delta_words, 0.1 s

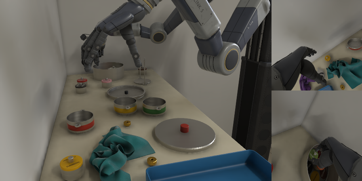R -248 298 1356, -2 100 3, -43 -4 90, 15, tips 15 27 125, 15 68 125, 7 45 67, -10 42 60, -22 40 54. L -55 117 518, -3 100 0, 98 3 21, 96, tips 15 12 123, 21 -106 124, 4 -106 125, -13 -107 122, -28 -104 102. Base. Camera 404, -1 34 94, 100 3 0

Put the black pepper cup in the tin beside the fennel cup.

R left 10 up 5 near 54 ccw 7 open 2t500498500i500501500m500499502r500500502l500500501 L down 1 near 1 B500500500
